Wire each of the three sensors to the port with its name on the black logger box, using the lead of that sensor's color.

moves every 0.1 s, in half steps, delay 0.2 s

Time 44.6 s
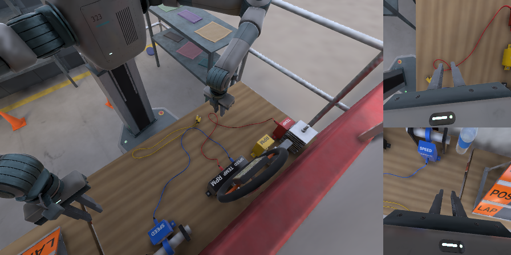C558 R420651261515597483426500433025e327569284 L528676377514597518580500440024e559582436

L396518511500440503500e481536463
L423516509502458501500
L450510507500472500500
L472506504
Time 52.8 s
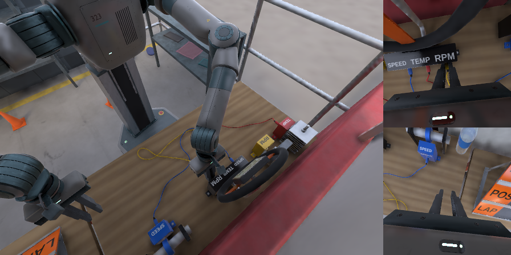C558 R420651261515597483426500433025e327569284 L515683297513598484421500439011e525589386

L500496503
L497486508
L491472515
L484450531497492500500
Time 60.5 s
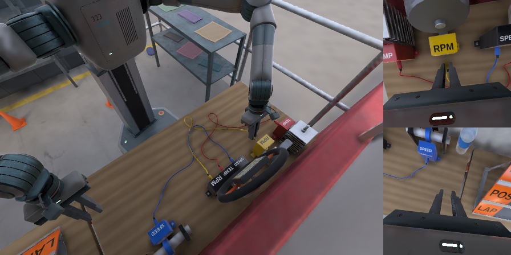C558 R420651261516597483426500433025e327569285 L568683345513597482421500439011e558579433

L510500490
L510498490
L510498490
L511496489
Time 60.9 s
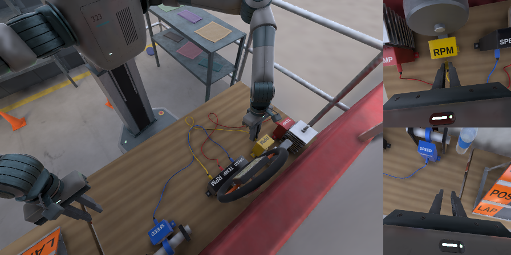C558 R420651261515597483426500433025e327569285 L569683342513598482420500439011e558579431

L513496487
L516498482
L516498482
L514498485
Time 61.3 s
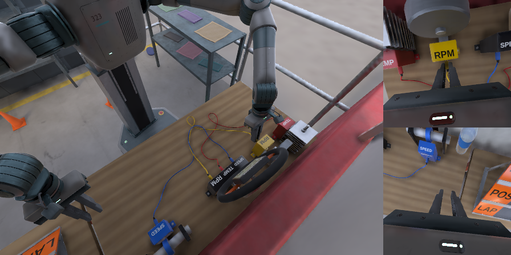C558 R420651261516597483426500433025e327569284 L570683341512598483420500440011e557580430

hold
L508498493
L504498498
L503498500
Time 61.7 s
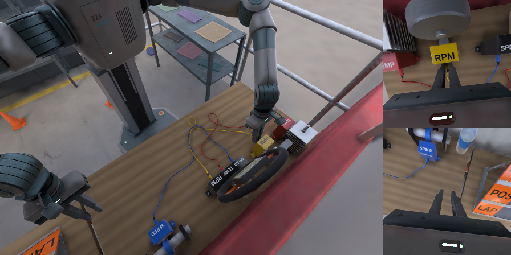C558 R420651261516597483426500433025e327569284 L571683340512598484420500439011e556581428

hold
hold
hold
L500498500498500499514
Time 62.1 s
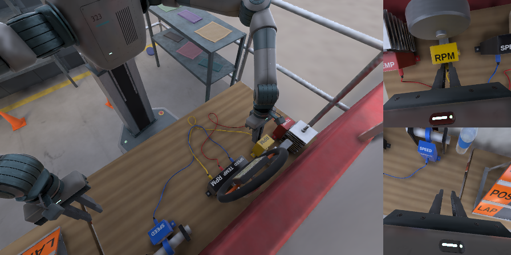C558 R420651261515597483426500433025e327569284 L571683340513598483421500439011e557581429

L499496502
L496490505
L494478511
L486456522
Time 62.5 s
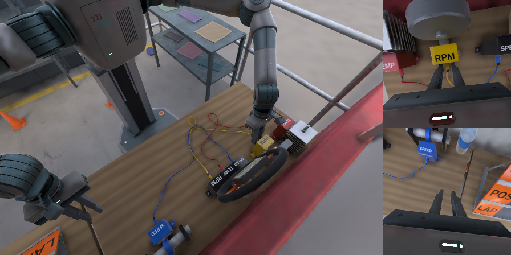C558 R420651261515597483426500433025e327569284 L571683340513598483421500439025e557581429

L476438535498500499511
L463420552e515434549
L453408565500500500512e515424559
L446404574e513424565
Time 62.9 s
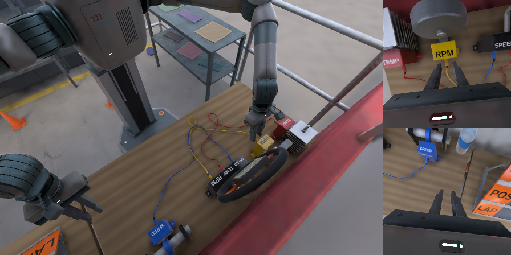C558 R420651261516597483426500433025e327569285 L569677343513598482421500439036e558576433

L442404576502500501509e510432569
L446416574
L452428562502500501503
L465448546
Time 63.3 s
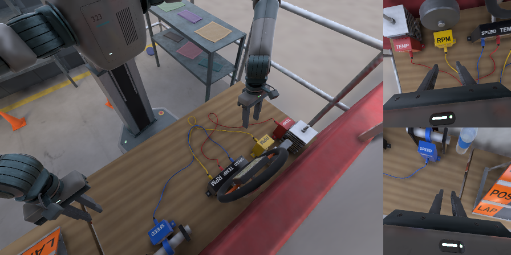C558 R420651261516597483426500433025e327569285 L561662354514597482421500439057e561563444

L476464532
L488482519
L494492511
hold
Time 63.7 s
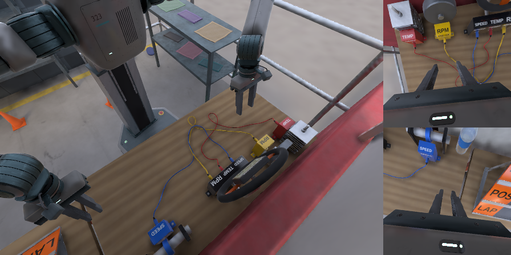C558 R420651261515597483426500433025e327569284 L554652362514597482421500439060e561556453

hold
hold
hold
hold
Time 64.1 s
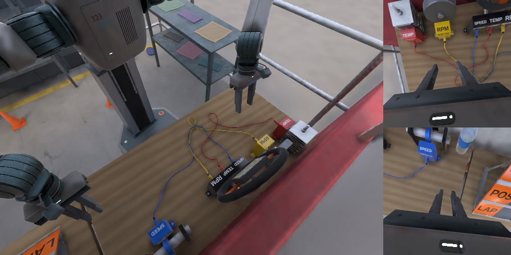C558 R420651261515597483426500433025e327569284 L553651363514598483421500439060e561556454

hold
hold
hold
hold
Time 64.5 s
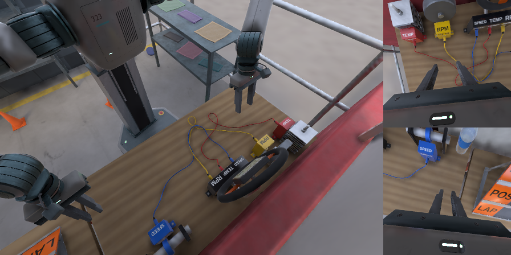C558 R420651261515597483426500433025e327569284 L553651363514598483421500439060e561556453

hold
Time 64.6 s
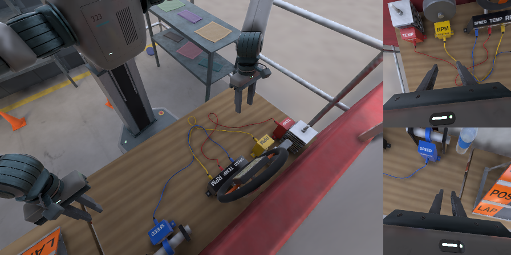C558 R420651261515597483426500433025e327569284 L553651363514598483421500439060e561556453

hold
L500498503
done
